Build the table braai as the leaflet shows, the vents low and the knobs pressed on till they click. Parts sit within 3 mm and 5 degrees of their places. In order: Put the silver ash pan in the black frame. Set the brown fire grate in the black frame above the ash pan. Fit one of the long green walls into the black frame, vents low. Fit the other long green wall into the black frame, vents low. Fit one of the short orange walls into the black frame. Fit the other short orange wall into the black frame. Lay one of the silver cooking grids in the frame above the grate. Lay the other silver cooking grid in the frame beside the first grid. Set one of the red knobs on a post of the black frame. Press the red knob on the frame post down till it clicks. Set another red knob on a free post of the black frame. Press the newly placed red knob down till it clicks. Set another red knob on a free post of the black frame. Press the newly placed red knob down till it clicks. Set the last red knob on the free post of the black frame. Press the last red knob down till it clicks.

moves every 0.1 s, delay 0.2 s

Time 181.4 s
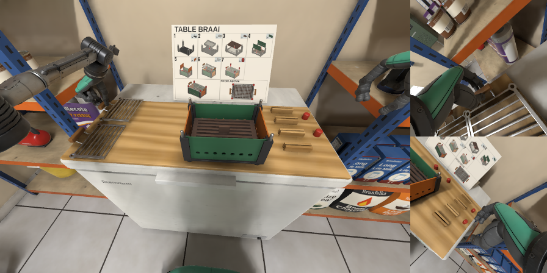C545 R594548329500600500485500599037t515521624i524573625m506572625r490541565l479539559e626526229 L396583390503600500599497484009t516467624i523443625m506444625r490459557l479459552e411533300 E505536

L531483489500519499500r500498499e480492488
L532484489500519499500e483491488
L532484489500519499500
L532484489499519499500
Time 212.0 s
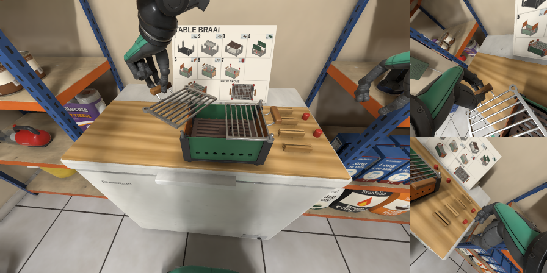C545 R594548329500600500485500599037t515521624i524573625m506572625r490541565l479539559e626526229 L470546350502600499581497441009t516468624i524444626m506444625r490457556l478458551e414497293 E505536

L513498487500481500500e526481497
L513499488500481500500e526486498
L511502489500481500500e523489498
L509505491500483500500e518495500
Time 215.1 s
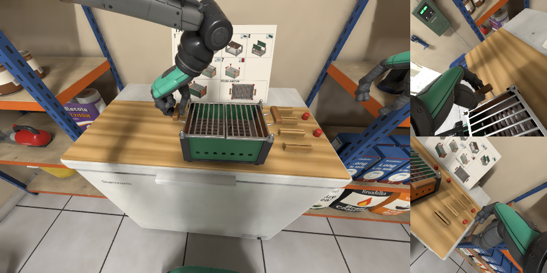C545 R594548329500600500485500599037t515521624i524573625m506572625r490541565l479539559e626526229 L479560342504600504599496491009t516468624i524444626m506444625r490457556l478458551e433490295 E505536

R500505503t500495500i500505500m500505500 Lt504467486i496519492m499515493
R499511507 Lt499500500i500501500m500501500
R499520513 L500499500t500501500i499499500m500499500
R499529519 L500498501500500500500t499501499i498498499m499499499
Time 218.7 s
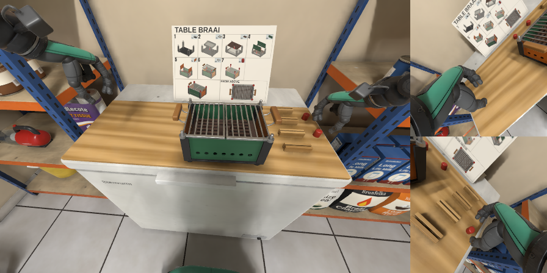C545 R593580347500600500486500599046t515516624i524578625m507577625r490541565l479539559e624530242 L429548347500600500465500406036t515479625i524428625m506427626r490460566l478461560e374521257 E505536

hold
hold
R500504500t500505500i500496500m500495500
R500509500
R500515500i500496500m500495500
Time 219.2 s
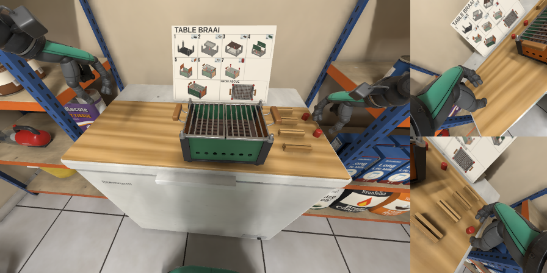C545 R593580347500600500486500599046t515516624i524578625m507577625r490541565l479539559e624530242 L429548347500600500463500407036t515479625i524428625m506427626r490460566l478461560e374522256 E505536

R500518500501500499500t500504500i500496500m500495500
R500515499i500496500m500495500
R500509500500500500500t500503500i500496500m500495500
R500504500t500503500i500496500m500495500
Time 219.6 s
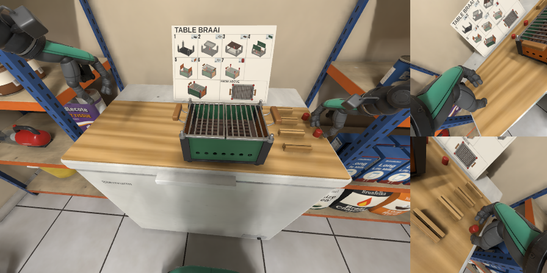C545 R593586347501600500486500599034t515522624i524572625m506570625r490541566l479539559e624531243 L429548347500600500463500407036t515479625i524428625m506427626r490460566l478461560e374522256 E505536

Rt500503500i500496500m500495500
Rt500503500i500496500m500495500
Rt500504500i500496500m500495500
Ri500496500m500495500
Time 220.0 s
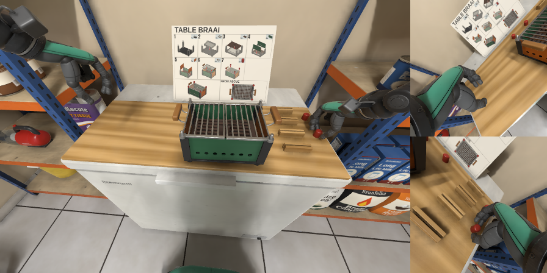C545 R593588347500600500486500599025t515525624i524567625m506564625r490541565l479539559e624532243 L429548347500600500464500407036t515479625i524428625m506427626r490460566l478461560e374522256 E505536

Rt500504500i500496500m500495500
Rt500499500i500496500m500500499
Ri500496500m500501499
Ri500496500
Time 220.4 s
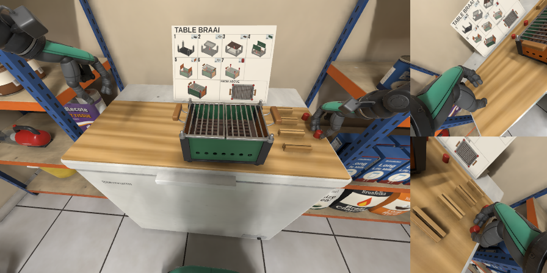C545 R593588347500600500486500599019t515527624i524562625m507560626r490541565l479539559e624532243 L429548347500600500464500407036t515479625i524428625m506427626r490460566l478461560e374522256 E505536

Ri500495500
Ri500495500
Ri500495500
Rt500505499i499499499m500499499
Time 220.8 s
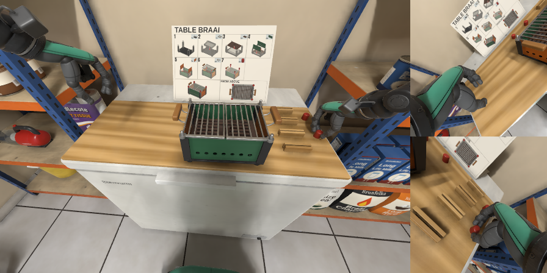C545 R593588347500600500486500599018t515526624i524557626m507561625r490541565l479539559e624532243 L429548347500600500464500407036t515479625i524428625m506427626r490460566l478461560e374522256 E505536

Rt501510498i499498499m500497499r500500498l500500498
Rt501512498m499497499r500500497
Ri499495498m499496499l500500497
Rt501510497i498493497m499495498r500500497
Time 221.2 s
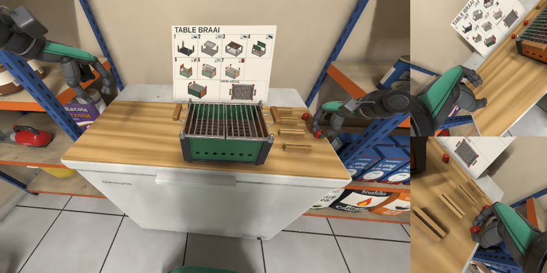C545 R593588347500600500486500599016t515528624i524557626m507560624r490541564l479540558e624532243 L429548347500600500464500407036t515479625i524428625m506427626r490460566l478461560e374522256 E505536

Rt501512497i498492497m500494498r500500497l501501498
Rl501501498
Rt502514497m500494498r500500497l500501498
R499497500l500500498
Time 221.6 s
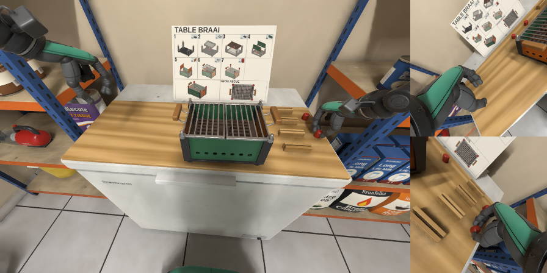C545 R593588347500600500486500599014t514529624i524556625m506559625r490541561l479540555e624532243 L429548347500600500464500407036t515479625i524428625m506427626r490460566l478461560e374522256 E505536

R498493500
R493484500m500493497r499501498l500500498
R486475501e499492504
R477466503e497489509
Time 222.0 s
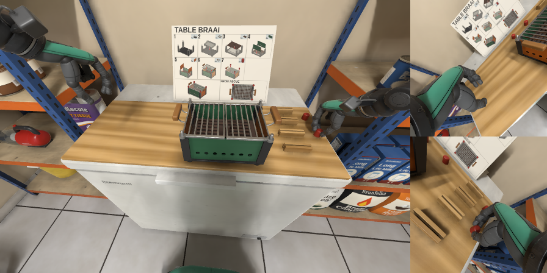C545 R592586347500600500486500599014t515529624i524556625m506560625r490541559l479540553e624531243 L429548347500600500464500407036t515479625i524428625m506427626r490460566l478461560e374522256 E505536

R469460504500499500500r500501499l500501499e495489514
R465456504500499501500e493488518
R463457504e492487519
R462458505
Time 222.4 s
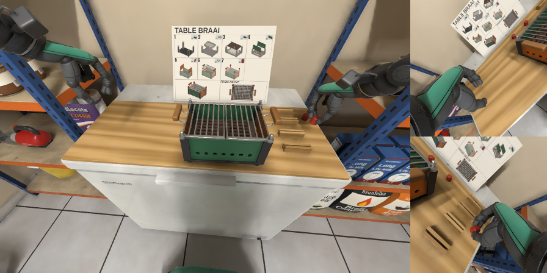C545 R582571348500600500485500599014t515529624i524556625m506559625r490542557l478541552e623528247 L429548347500600500464500407036t515479625i524428625m506427626r490460566l478461560e374522256 E505536

R461460505
R458469505500500501500
R454479505500499501500
R451489506e481488526
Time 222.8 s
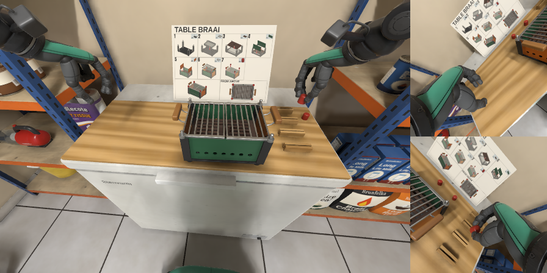C545 R565554350499600500485500599014t515529624i524556625m506559625r490542557l478542551e618522256 L429548347500600500464500407036t515479625i524428625m506427626r490460566l478461560e374522256 E505536

R452497506e479490526
R461503505501500501500e483495520
R473506503e489497512
R487507501e495501506
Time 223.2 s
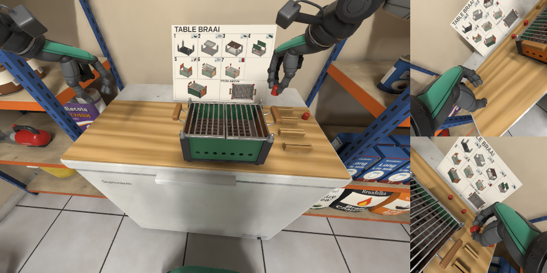C545 R545550353499600500484500599014t515529624i524556625m506559625r490542557l478542551e610517267 L429548347500600500464500407036t515479625i524428625m506427626r490460566l478461560e374522256 E505536

R496505500
hold
hold
hold
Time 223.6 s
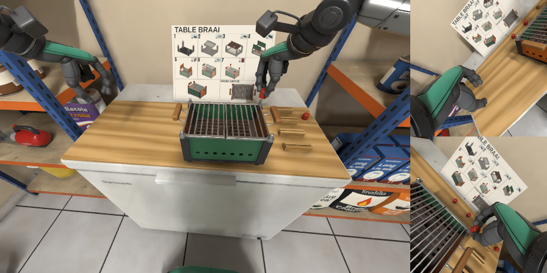C545 R540553354498600501484499599014t515529624i524556625m506559625r490542557l478542551e607517271 L429548347500600500464500407036t515479625i524428625m506427626r490460566l478461560e374522256 E505536

hold
R500501500500500499500
hold
R499502501500500498500
R499502501500500497500
R499503501500500496500
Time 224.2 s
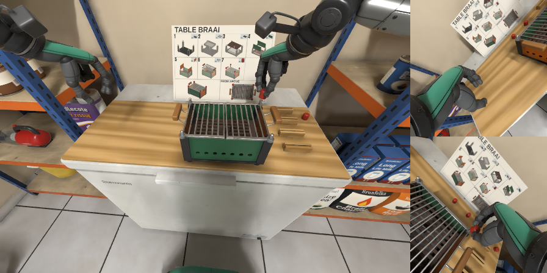C545 R540553354499600501484499599014t515529624i524556625m506559625r490542557l478542551e607517271 L429548347500600500464500407036t515479625i524428625m506427626r490460566l478461560e374522256 E505536

R499504501500500497500
R500505501501500498500
R500507500
R500508500
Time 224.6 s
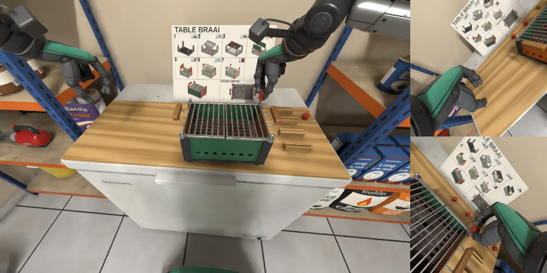C545 R540554354503600501484500599014t515529624i524556625m506559625r490542557l478542551e606517273 L429548347500600500464500407036t515479625i524428625m506427626r490460566l478461560e374522256 E505536

R500508500
R500507500
R500504499
hold
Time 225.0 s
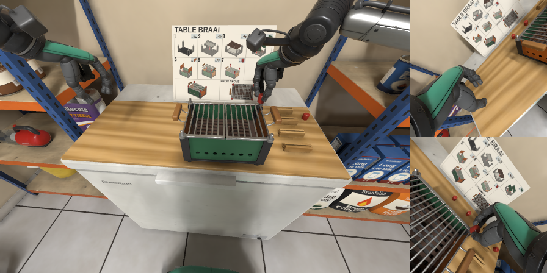C545 R540558355504600502484499599014t515529624i524556625m506559625r490542557l478542551e606518273 L429548347500600500464500407036t515479625i524428625m506427626r490460566l478461560e374522256 E505536

hold
hold
R500502500t501519494i498490497m499490496r500501499
R500504500t502520493i498490496m499489495
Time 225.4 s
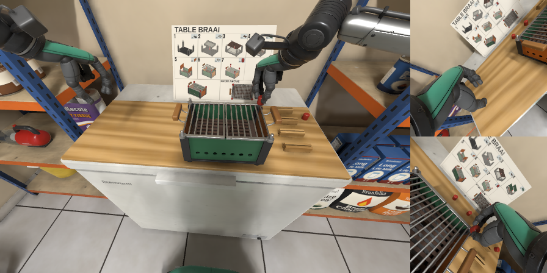C545 R540559355504600502484499599014t515529624i524556625m506559625r490542557l478542551e606518273 L429548347500600500464500407036t515479625i524428625m506427626r490460566l478461560e374522256 E505536

R500507500
R500511500t503523491i498489495m500488494
R501515500t503526490i497488495m500487494
R501516500t504529489i497487495m500486494 L500500501
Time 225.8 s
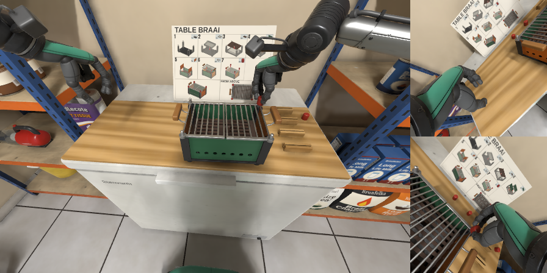C545 R540560355504600502484498599013t514529624i524555625m505559624r490543556l478542551e606519273 L429548347500600500464500407036t515479625i524428625m506427626r490460566l478461560e374522257 E505536

R501513500m499488495
R501510500i497486494
R501505500
R501501500
